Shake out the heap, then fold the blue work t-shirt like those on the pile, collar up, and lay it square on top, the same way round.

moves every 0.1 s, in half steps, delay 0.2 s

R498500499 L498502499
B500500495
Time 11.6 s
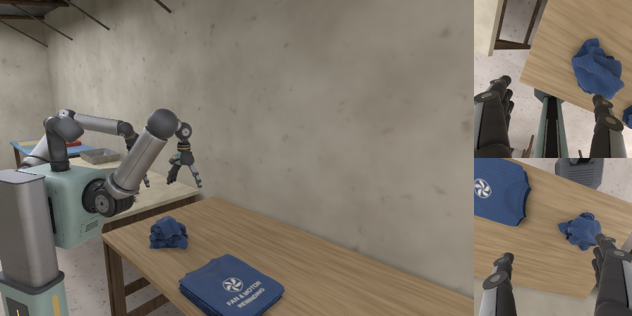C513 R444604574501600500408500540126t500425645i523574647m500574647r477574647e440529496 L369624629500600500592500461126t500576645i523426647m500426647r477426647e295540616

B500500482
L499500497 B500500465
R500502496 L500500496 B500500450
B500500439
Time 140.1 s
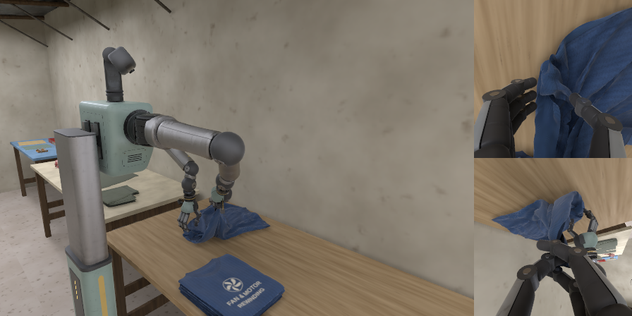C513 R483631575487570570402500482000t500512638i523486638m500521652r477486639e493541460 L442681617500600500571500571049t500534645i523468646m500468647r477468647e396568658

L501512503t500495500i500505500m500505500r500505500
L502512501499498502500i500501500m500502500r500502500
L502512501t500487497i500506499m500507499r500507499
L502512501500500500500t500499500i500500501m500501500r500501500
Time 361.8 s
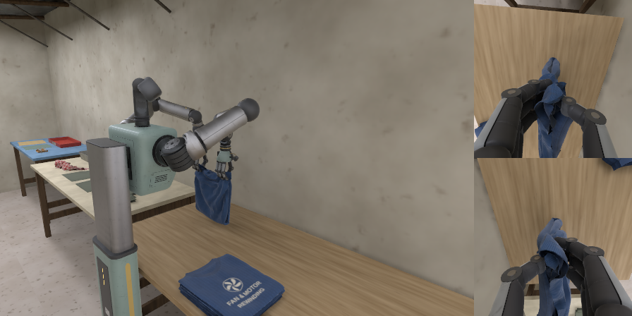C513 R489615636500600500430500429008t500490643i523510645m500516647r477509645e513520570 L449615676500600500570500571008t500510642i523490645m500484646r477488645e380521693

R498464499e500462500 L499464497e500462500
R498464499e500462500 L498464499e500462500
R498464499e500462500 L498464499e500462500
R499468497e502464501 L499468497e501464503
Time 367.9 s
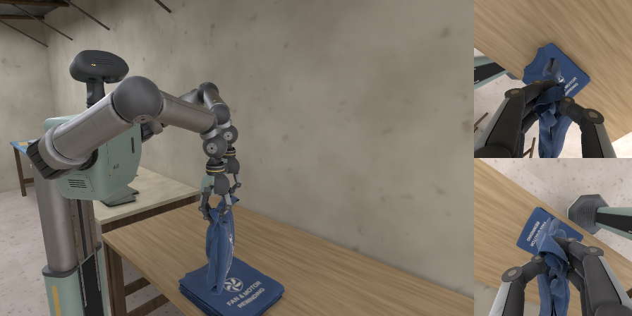C513 R485600475500600500401500515006t500491643i523509645m500516647r477506644e446505417 L494600531500600500599500485007t500508643i523495644m500483647r477490645e468507596

hold
hold
Lm500516494
Lt500484492r500509496
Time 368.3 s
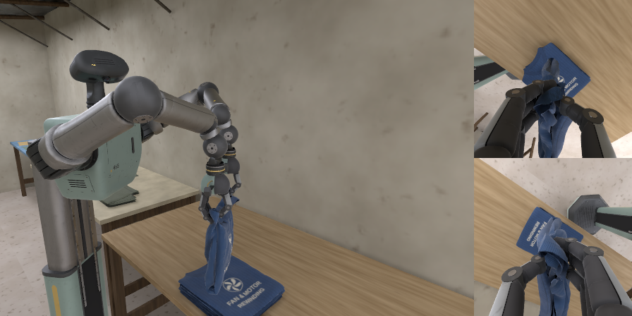C513 R485600475500600500401500515006t500491643i523509645m500516647r477506644e446505417 L494600530500600500599500485007t500508643i523496644m500483648r477490646e468507596

hold
hold
hold
hold
hold
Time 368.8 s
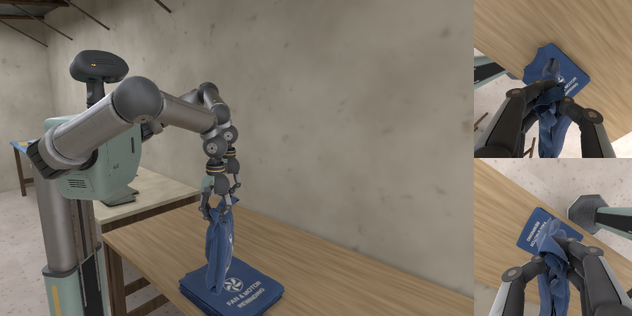C513 R485600475500600500401500515006t500491643i523509645m500516647r477506644e446505417 L494600530500600499599500485007t500508643i523496644m500483648r477490646e468507596

hold
R501500494501504498500 L505500494501504498500
R504500491499506497500 L517498488499506497500
R508498484498510495500 L527498480498510495500
R511496481499514493500 L535496477499514493500
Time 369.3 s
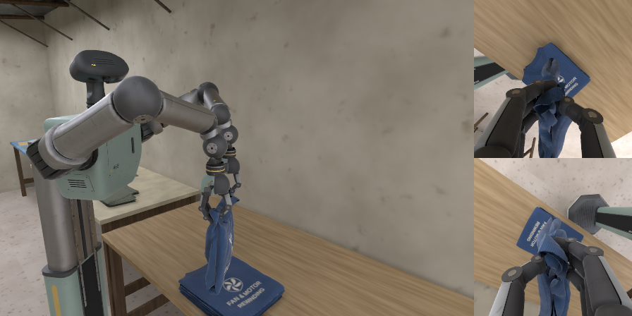C513 R486600474501600500401501517007t500491643i523509645m500516647r477506644e446505416 L495600530501600500599499483007t500508643i523496644m500483648r477490646e469507595

R511498481499516493500 L538496476499514493500
R511500481499514493500 L539498474499514493500
R513500482499514493500 L540500472499514493500i500503498
R511500481499514493500i500493497 L539500474497514492500
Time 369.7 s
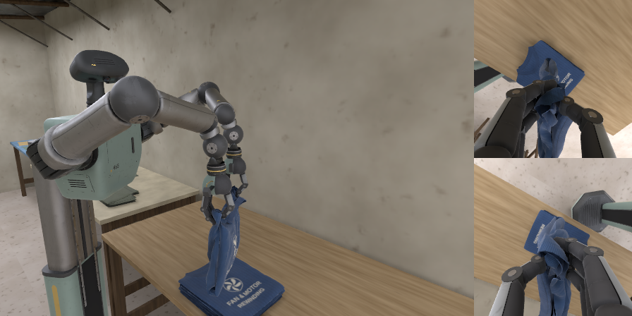C513 R488600471505600498404506526007t500491643i523509645m500516647r477506644e445505414 L503599525505600498596495474007t500508643i523497644m500483648r477490646e470506589

R511500481497516492500 L539500474497514492500
R513502482496516494500 L537500473497514492500
R512502484496514494500 L537502473497514492500
R512502484497514492500 L537502473497514492500e504498473
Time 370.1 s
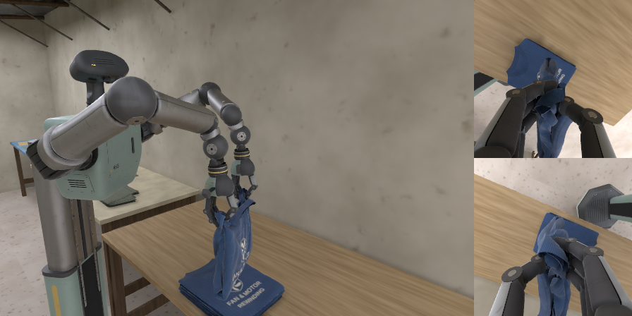C513 R492599467510599496408511536006t500491643i523509645m500516647r477506644e444505413 L512599519510599496593490464006t500508643i523498643m500483648r477490646e472507584

R512502484497514492500r500496499 L538502471497514492500
R514502484497514492500 L536500470497514492500
R513504486496514494500 L537504473496514494500
R512506488496514494500 L536506475496514494500
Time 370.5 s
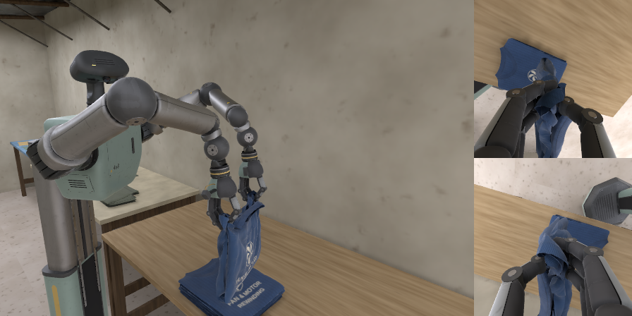C513 R495600463514599492412516546006t500491643i523509645m500516647r477506644e444506412 L521600513514599493588484455006t500507643i523498643m500483648r477490646e473507578

R513508486496512494500e503494508 L535508472496514494500
R513508486496512494500e501488512 L535506472497514492500
R513508486496514494500e500490513 L535508472495514491500
R513510486496516494500m500486495e502492514 L536508470494514493500
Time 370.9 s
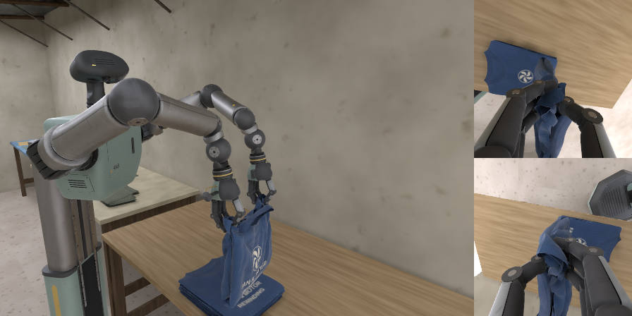C513 R499601460517598488418521553006t500491643i523509645m500516647r477505644e445505414 L529601507517598489582480446006t500507643i523498643m500483648r477490646e475510573

R513508486496514494500e505496513 L535508472496514494500
R515510487496514494500 L534508470496514494500
R514512489496514494500 L534510470494514493500r500509497
R514510489496512494500 L533510471494512493500
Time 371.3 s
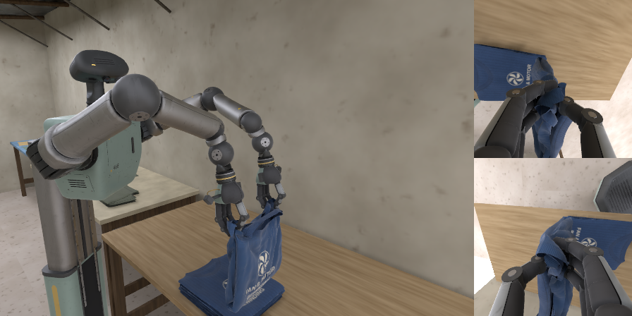C513 R502603457520597483425526561006t500491643i523509645m500516647r477505644e446504417 L537603501520597484575474439006t500507643i523498643m500483648r477490645e476513567

R511508492495510496500 L525508479495510496500
R506508492497508496500 L517506483497508496500
R502504496499504497500 L509502491
hold
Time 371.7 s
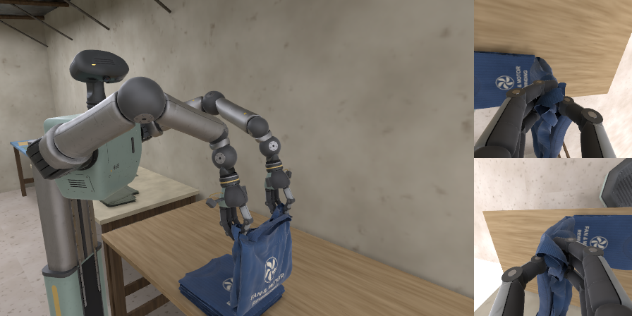C513 R505605455522595479431530566006t500491643i523508645m500515647r477505644e448506419 L544605495521595479568470434006t500507643i523498643m500483648r477491646e478516563

hold
hold
hold
hold
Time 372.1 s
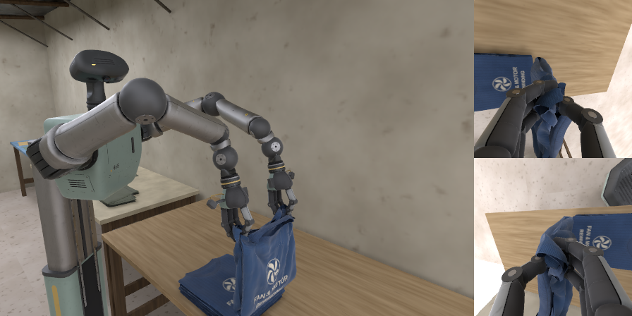C513 R506605455522595478432531567006t500491643i523508645m500515647r477505644e448506419 L545605495522595478568469433006t500507643i523498643m500483648r477491646e478517562

hold
hold
hold
hold
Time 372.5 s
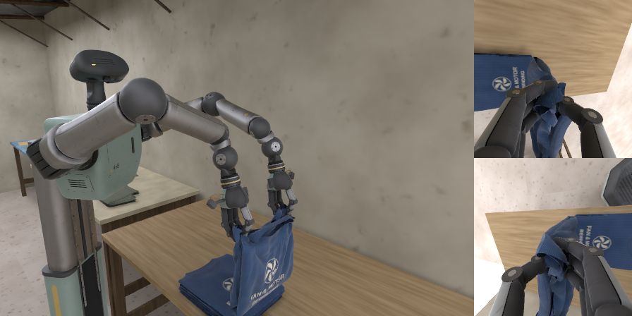C513 R506605455522595478432531567006t500491643i523508645m500515647r477505644e448506419 L545605495522595478568469433006t500507643i523498643m500483648r477491646e478517562

hold
hold
hold
hold
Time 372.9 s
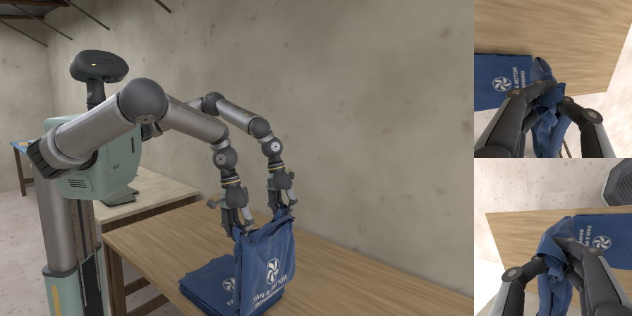C513 R506605455522595478432531567006t500491643i523508645m500515647r477505644e448506419 L545605495522595478568469433006t500507643i523498643m500483648r477491646e478517562

hold
hold
hold
hold
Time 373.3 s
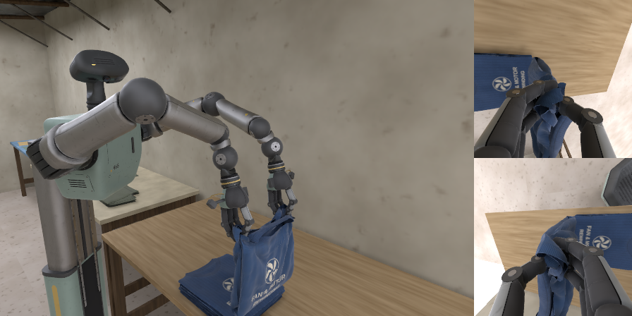C513 R506605455522595478432531567006t500491643i523508645m500515647r477505644e448506419 L545605495522595478568469433006t500507643i523498643m500483648r477491646e478517562

hold
hold
hold
hold
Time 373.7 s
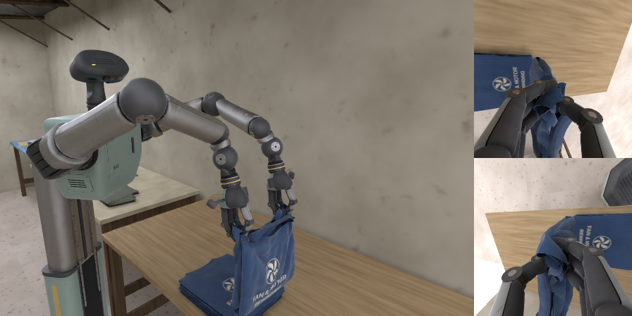C513 R506605455522595478432531567006t500491643i523508645m500515647r477505644e448506419 L545605495522595478568469433006t500507643i523498643m500483648r477491646e478517562

hold
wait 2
R496510500 L496510500
R495520502 L495520502
R491532505 L492532507
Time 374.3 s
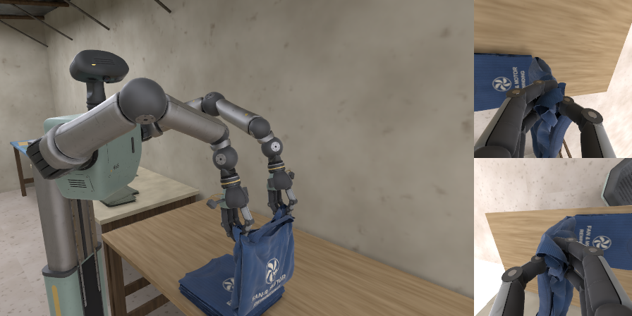C513 R506605455522595478432531567006t500491643i523508645m500515647r477505644e448506419 L545605495522595478568469433006t500507643i523498643m500483648r477491646e478517562

R487538509 L489538510
R480540515 L482540516
R477534520 L475534519
R471530524 L471528524
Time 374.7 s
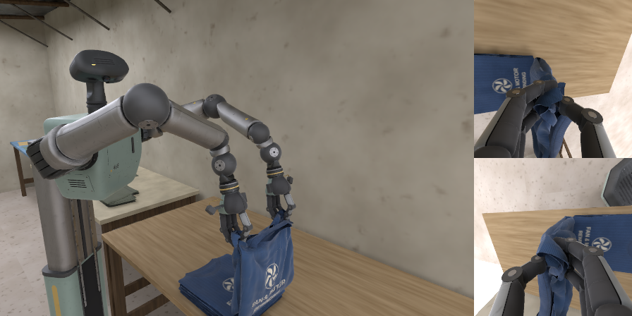C513 R504612456522595478432531567006t500491643i523508645m500515647r477505644e450510420 L544612496522595478568469433006t500507643i523498643m500483648r477491646e479520565

R468524525 L470524526
R468524527 L469524528
R468524527e509506522 L468524527
R471526524500502500500 L470526526
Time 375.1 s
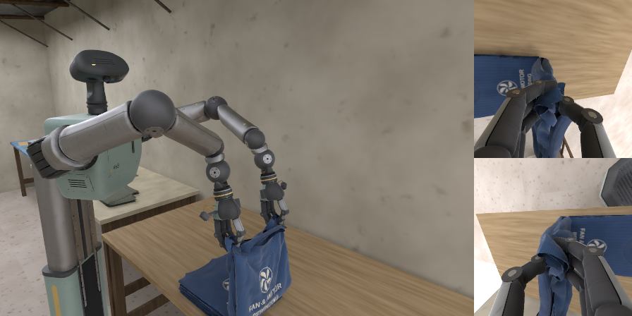C513 R498618462522595478432531567006t500491643i523508645m500515647r477505644e453513423 L538618502522595478567469433006t500507643i523498643m500483648r477491646e479521573

R471528524 L470528526
R471528524 L470528526
R471526524 L471528524e496504527
R471528524 L470528526e496504527
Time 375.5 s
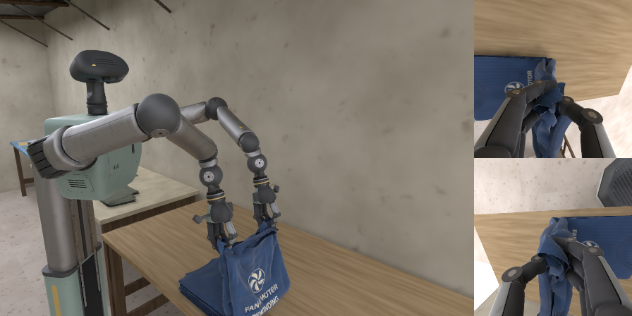C513 R493624468522595478433531567006t500491643i523508645m500515647r477505644e455516428 L532624508522595478567469433006t500507643i523498643m500483648r477491646e479523580

R471530524 L471528524e496506527
R471530524 L473530525
R471530524 L473530525
R472530522 L472528522
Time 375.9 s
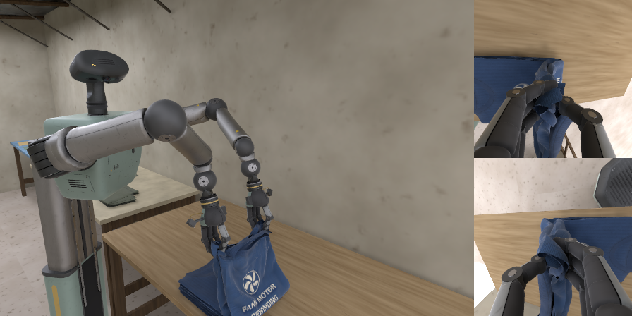C513 R487630473522595478433531567006t500491643i523508645m500515647r477505644e458520433 L527630513522595479567469433006t500507643i523498643m500483648r477491646e478525586

R472530522 L472530522e496522531
R472530522502500501500 L474530523499500502500e496534536
R475530521 L475530521e496532531
R473532520 L475532521e496532527
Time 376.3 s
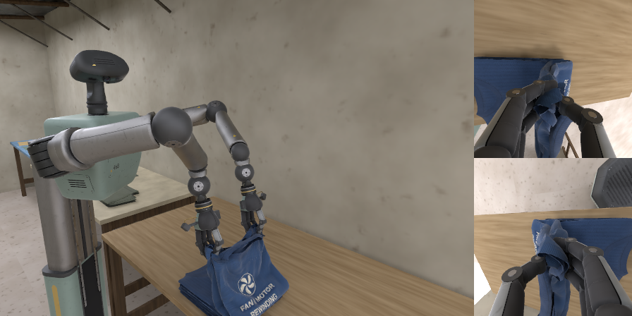C513 R482636479522595478433531567006t500491643i523508645m500515647r477505644e460524438 L521636519522595479567469433006t500507643i523498643m500483648r477491646e478530592

R475532521 L475530519e494538531
R475532521 L473532520
R475532521502500501500 L475532521
R474534519 L475534519502500501500
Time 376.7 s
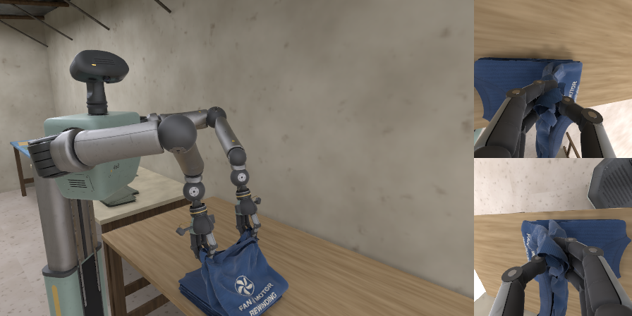C513 R477643484522595478432530567006t500491643i523508645m500515647r477505644e462530444 L516643524521595478567470433006t500507643i523498643m500483648r477491646e476537599

R476534518 L476532518
R480528515 L482526516
R486518511 L485520513
R491510505 L490512507
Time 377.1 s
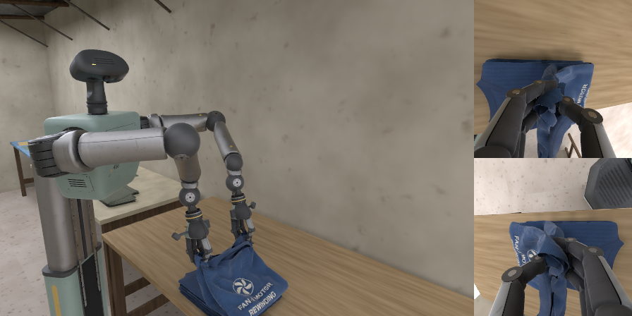C513 R472650488521595479432530567006t500491643i523508645m500515647r477505644e463536449 L512650528521596479568470432006t500507643i523498643m500483648r477491646e475540602

hold
hold
hold
hold
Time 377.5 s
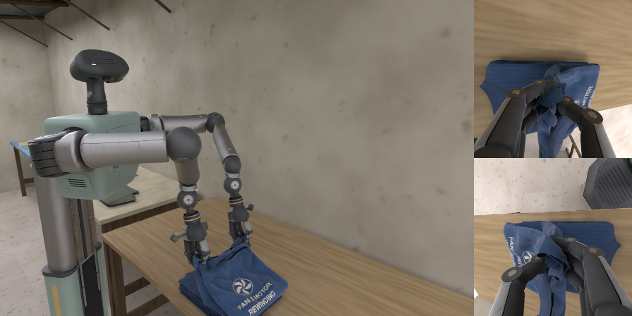C513 R471652490521595479432530567006t500491643i523508645m500515647r477505644e463537450 L511652530521596479568470432006t500507643i523498643m500483648r477491646e475541603

hold
hold
hold
hold
hold
hold
hold
hold
hold
hold
hold
R496502498
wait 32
R495506502 L496506500
R491512505 L491512505
R485520508 L485518508
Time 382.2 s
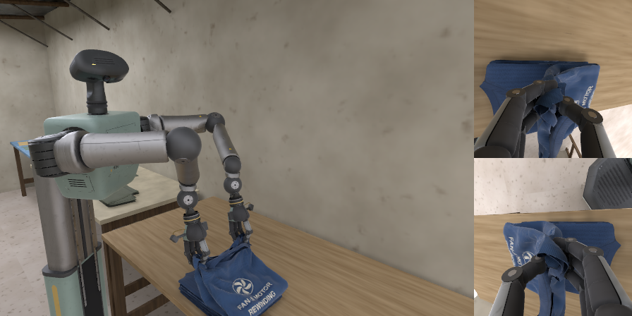C513 R470652490521595479432530567006t500491643i523508645m500515647r477505644e463537450 L510652530521596479568470432006t500507643i523498643m500483648r477491646e475541603

R481524511 L481522511e495522515
R481526513 L481524511e491530520
R481526513502500501500 L481524513e490528517
R481526513 L481524513e492518516
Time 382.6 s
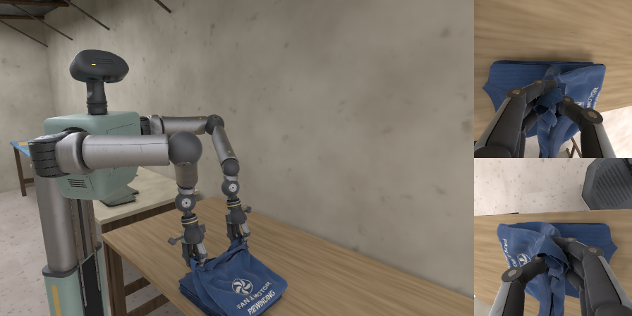C513 R467657492521595479432530567006t500491643i523508645m500515647r477505644e464541454 L507657532521596479568471432006t500507643i523498643m500483648r477491646e474546606

R481526513e501518522 L481526513e494512513
R481526513 L482524514500498500500
R482526516 L482524516
R482526516502502501500 L480526515502500501500
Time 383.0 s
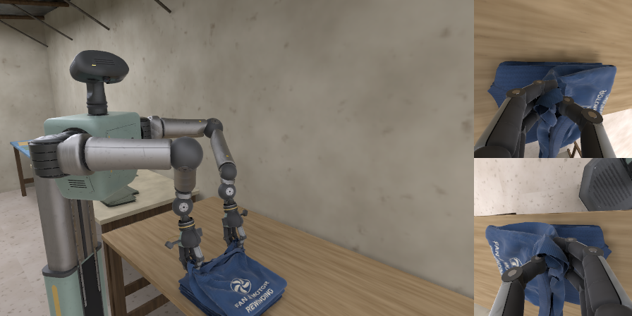C513 R464662496521596480432529567006t500491643i523508645m500515647r477505644e464546458 L504662535521596479568470433006t500507643i523498643m500483648r477491646e472549608

R480524515 L482524514
R480524515502500501500 L482524514502500501500e490524513
R482524516e496532509 L480524515e486528520
R485520513502500501500e496534498 L485520513e489522515
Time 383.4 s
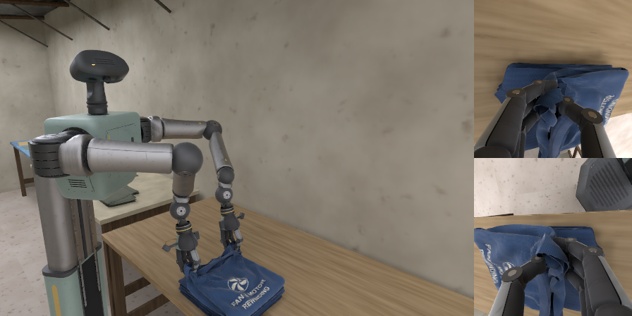C513 R460668499520596480432528568006t500491643i523508645m500515647r477505644e463551462 L500668539520596480568472432006t500507643i523498643m500483648r477491646e471553611

R487514509e497528496 L490514507e494512508
Re498514499
R496504498 L496502500
hold
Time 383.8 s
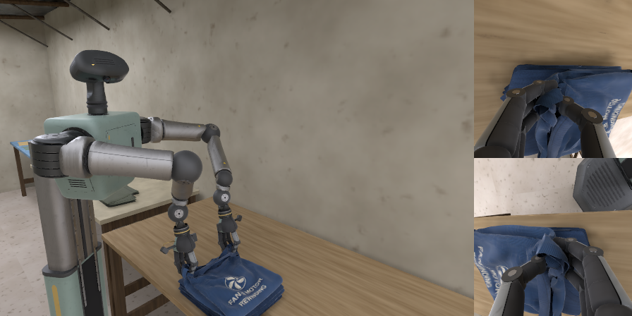C513 R458671502519596481432527568006t500491643i523508645m500515647r477505644e462556462 L498671541520596481568472432006t500507643i523498643m500483648r477491646e469556613

hold
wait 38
L496502498502500501500
R496504500502500501500 L496504500501500503500
R495506502 L495506502501500503500
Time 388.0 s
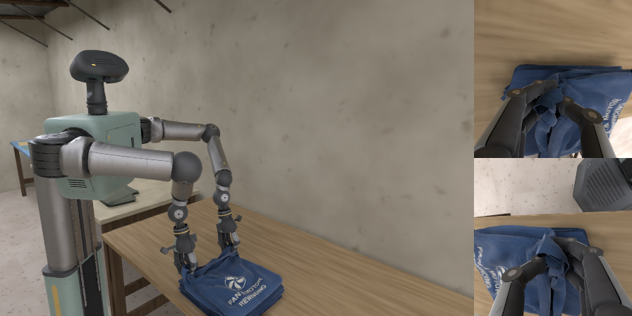C513 R458671502519596481432527568006t500491643i523508645m500515647r477505644e462556462 L498671541520596481568472432006t500507643i523498643m500483648r477491646e469556613

R495508502503500504500 L494508504503500504500
R494510504503500504500 L494510504505500504500
R493510501503500504500 L495510502
R492510503503500504500 L494510504504500502500
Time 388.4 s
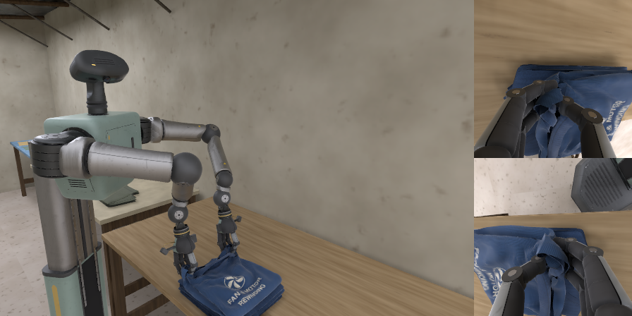C513 R457672502517597482431525568006t500492643i523508645m500516647r477505644e462557461 L497672542517597482569476432006t500507643i523498643m500483648r477491646e470556612

R494510504505500503500 L493510506505502504500
R494508504 L492508503
R496506500502500501500 L496508500504500502500
R496504500501502503500 Lr500509496
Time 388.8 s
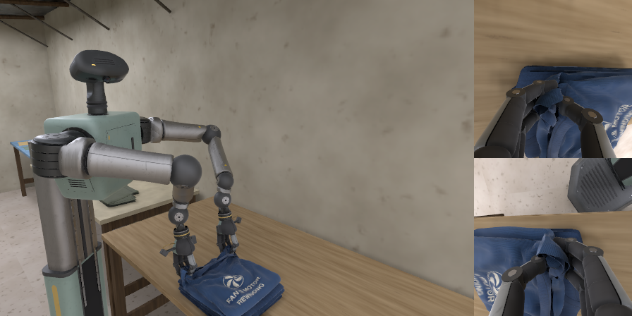C513 R456674503516598485431522569006t500492643i523508645m500516647r477505644e462559460 L496674543515598484569479431006t500507643i523498643m500483648r477491646e470557611

hold
hold
hold
R491498505504498502500 L490500507503500504500t500485492i500502500
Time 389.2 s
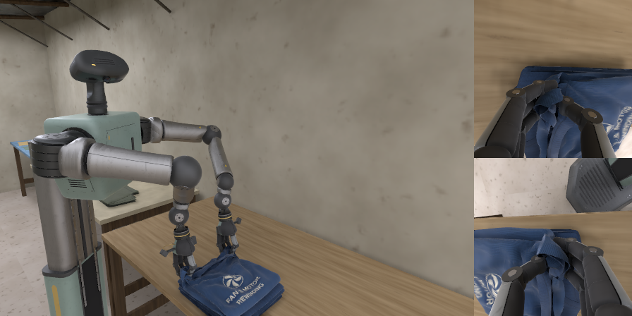C513 R456674503514598485431521569006t500492643i523508645m500516647r477505644e462559459 L496675543515598486569479431006t500507643i523498643m500483648r477491646e471557610

R487496509506498505500t500509496i500497499m500489496r500500499 L483500512506500507500t500491495i500499501m500513496r500505498
R488496507507500508500t500497500i500504501m500497498r500508502 L486500511507500508500t500503500i500491503m500505498r500497500
R491498505509500509500t500493502i500505501m500498499 L492498507507500508500t500506502i500490503m500505499r500497501
R492498503509500509500t500489502i500508501m500501499r500511502 L494498504507500508500t500510502i500487503m500501499r500494501
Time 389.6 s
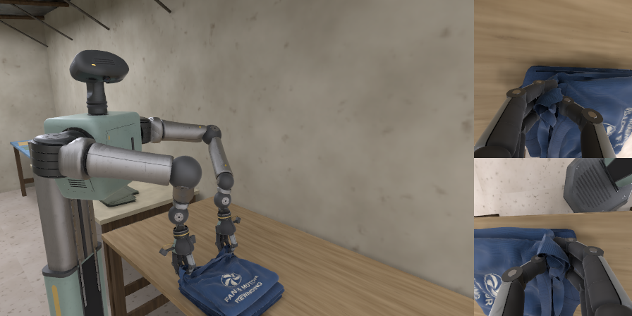C513 R455674505511599489430516569008t500490643i523510645m500516647r477507644e462559457 L494674545511599489570484431007t500509643i523496644m500483648r477490646e471556610

R493500501507500508500t500493502i500505501m500500499r500506502 L495498502510500507500t500507502i500493502m500502499r500497501
R495500502508500506500t500491501i500506501m500503500r500506501 L496500500510500507500t500509501i500494501m500498499r500495500
R495498502508500506500i500502500m500502500r500502500 L495500502507500508500t500505501i500499500m500499500r500499500
R495498502507500508500t500492500i500504500m500505500r500505500 L495498502507500508500t500508500i500497500m500496500r500496500
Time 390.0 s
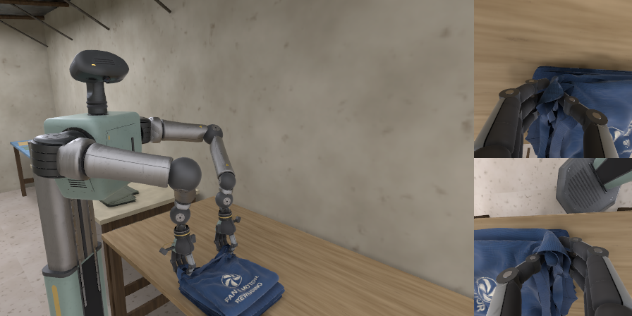C513 R453673506506600495429508570019t500480645i523517647m500517646r477517647e463559452 L493674547505600495571492430014t500517645i523485647m500485647r477485647e473556606

R494498504507500508500t500495500i500501500m500502500r500502500 L495498502507500508500t500504500i500499500m500498500r500499500
R494498504507500508500i500504500m500504500r500505500 L495498502507502508500t500507499i500495500m500495500r500495500
R493498501507500508500t500496500i500507500m500507500r500507500 L494498504508502506500t500509499i500493500m500493500r500493500
R496498500507500508500i500508500m500507500r500507500 L495498502508500506500t500512499i500490500m500490500r500490500
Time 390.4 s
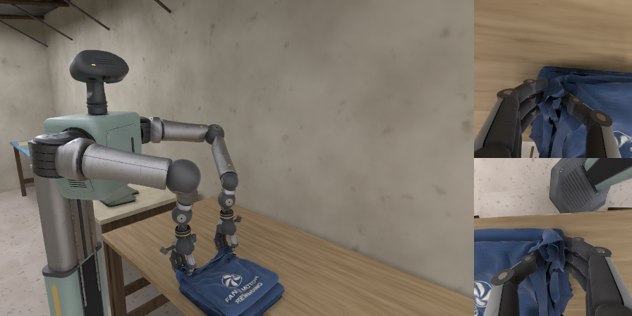C513 R452673507500600500429500570029t500474645i523520647m500521647r477521647e463559447 L492673547499600500571500430024t500524645i523482647m500482647r477482647e475555602

R496498500507500508500r500505500 L498498499507500508500t500511499
R498500499
hold
Lt500498500i500503499m500503499r500504499
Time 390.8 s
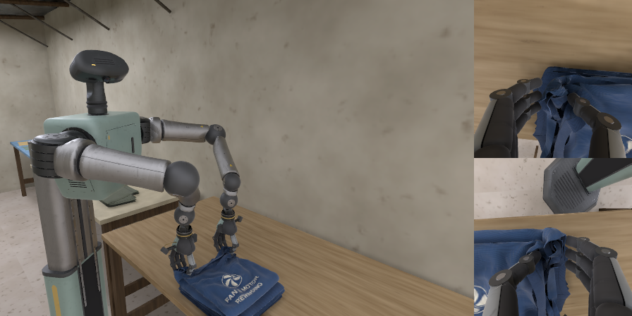C513 R452672507495600505429493570038t500471645i523528647m500527647r477527647e462559444 L492673548495600504571507430045t500535644i523473647m500473647r477473647e476555599

Lt500488498i500508498m500507498r500508498
Lt500480496i500511497m500510498r500511497
Lt500479495i500510498m500510498r500510498
R499502497 L497502496t500488498
